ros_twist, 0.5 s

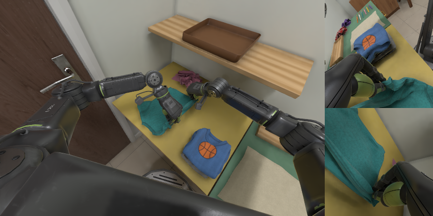R 576 -42 54, 27 -15 -95, 48 88 -1, 0, tips 14 39 125, 21 50 126, 4 48 126, -12 47 122, -28 49 109. L 378 51 81, -2 -4 -100, 45 89 -4, 0, tips 15 -39 126, 22 -52 126, 4 -52 126, -12 -47 122, -28 -49 109. Base. Head 14 55. Camera 93 18 602, 55 14 -82, 25 -97 0

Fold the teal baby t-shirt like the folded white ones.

right_twist: {linear: {x: 0.015, y: 0.027, z: -0.002}, angular: {x: -0.12, y: -0.01, z: -0.04}}
right_gripper: {position: 0.000}
right_thumb: {thumb_x: 0.000, thumb_y: 0.000, thumb_z: 0.000}
right_index: {index_x: 0.000, index_y: 0.000, index_z: 0.000}
right_middle: {middle_x: 0.000, middle_y: 0.000, middle_z: 0.000}
right_ring: {ring_x: 0.000, ring_y: 0.000, ring_z: 0.000}
right_little: {little_x: 0.000, little_y: 0.000, little_z: 0.000}
left_twist: {linear: {x: 0.031, y: 0.060, z: -0.002}, angular: {x: 0.05, y: -0.02, z: -0.06}}
left_gripper: {position: 0.000}
left_thumb: {thumb_x: 0.000, thumb_y: 0.000, thumb_z: 0.000}
left_index: {index_x: 0.000, index_y: 0.000, index_z: 0.000}
left_middle: {middle_x: 0.000, middle_y: 0.000, middle_z: 0.000}
left_ring: {ring_x: 0.000, ring_y: 0.000, ring_z: 0.000}
left_little: {little_x: 0.000, little_y: 0.000, little_z: 0.000}
cmd_vel: {linear: {x: 0.000, y: 0.000}, angular: {z: 0.000}}
head: {pan: 0.00, tilt: 0.00}
